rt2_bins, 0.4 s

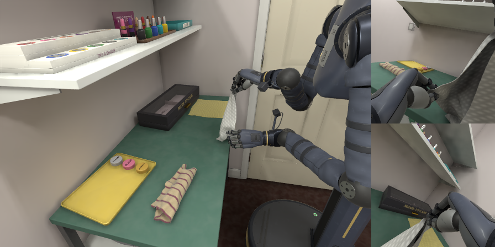R 408 -22 715, 58 -26 -77, 70 -31 64, 0, tips 15 40 126, 22 52 126, 5 51 126, -13 47 122, -27 49 109. L 396 60 534, 83 -33 -44, -51 -77 -39, 0, tips 17 -46 123, 25 -54 127, 3 -45 125, -13 -47 122, -27 -48 109. Base. Camera 230 784 1021, 40 -77 -50, -90 -44 -6

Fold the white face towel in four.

0 129 128 128 128 128 128 255 128 128 128 128 128 128 128 128 128 128 128 128 128 128 128 136 145 138 167 127 97 255 128 128 128 128 128 128 128 128 128 128 128 128 128 128 128 128 128 128
